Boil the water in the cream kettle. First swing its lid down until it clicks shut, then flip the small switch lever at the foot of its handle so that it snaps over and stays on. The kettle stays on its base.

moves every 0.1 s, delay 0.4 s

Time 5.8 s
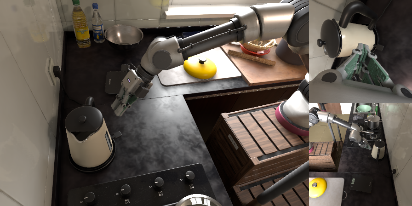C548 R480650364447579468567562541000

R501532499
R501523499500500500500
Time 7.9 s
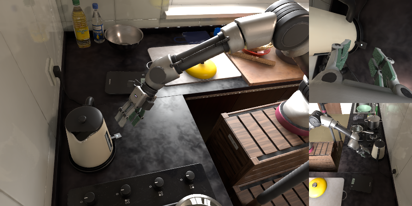C548 R489668370452581468567558546068

R504494502
R502497500
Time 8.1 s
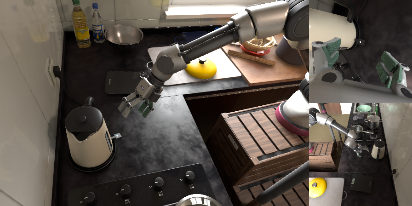C548 R494661374452582467567558546106

hold
hold
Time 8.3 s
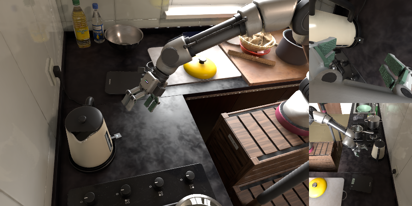C548 R497657376453582467567558546112

hold
hold
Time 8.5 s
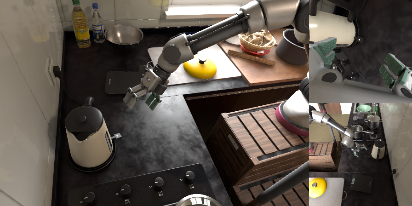C548 R498656377453582467568557547112

R502497498
hold
R502497499
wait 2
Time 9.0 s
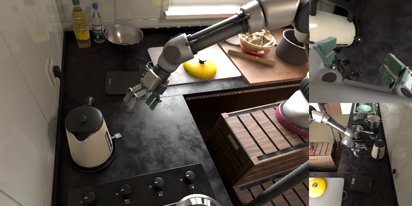C548 R498656377453582467568557547112

hold
hold
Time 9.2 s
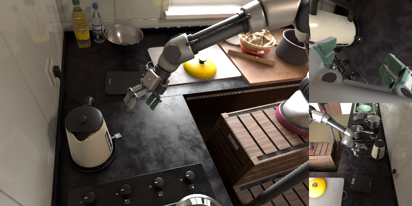C548 R498656376453582467568557547112

hold
hold
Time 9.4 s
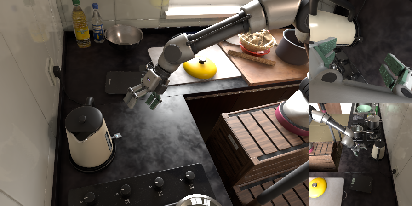C548 R498656377453582467568557547112

hold
hold
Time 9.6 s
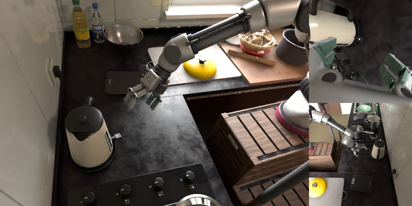C548 R498656377453582467568557547112

hold
hold
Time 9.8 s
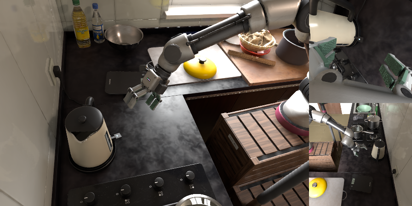C548 R498656377453582467568557547112

done
